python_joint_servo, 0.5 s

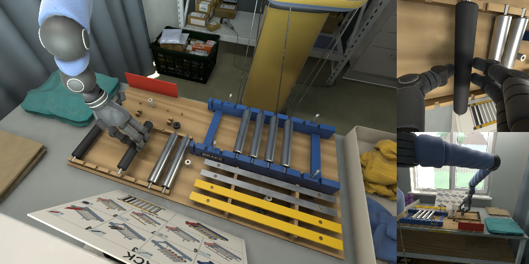R joints 94 58 -124 80 -50 23 31, 794 -525 76, 3 33 -94, 8 94 33, 26, tips 0 -24 176, 15 24 178, -15 24 178. Torso joints 823. Base. Camera 1105 -225 653, -57 -14 -81, -24 97 0
arm.servo_j([1.642, 1.004, -2.168, 1.395, -0.866, 0.410, 0.542])
arm.gripper.move(0.026)
arm.move_thumb(0.000, -0.024, 0.176)
arm.move_index(0.015, 0.024, 0.178)
arm.move_middle(-0.015, 0.024, 0.178)
torso.move(0.823)
base.move(0.000, 0.000, 0.000)

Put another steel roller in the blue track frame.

arm.servo_j([1.584, 0.986, -2.160, 1.360, -0.830, 0.409, 0.525])
arm.gripper.move(0.011)
arm.move_thumb(0.000, -0.006, 0.169)
arm.move_index(0.015, 0.009, 0.173)
arm.move_middle(-0.015, 0.009, 0.173)
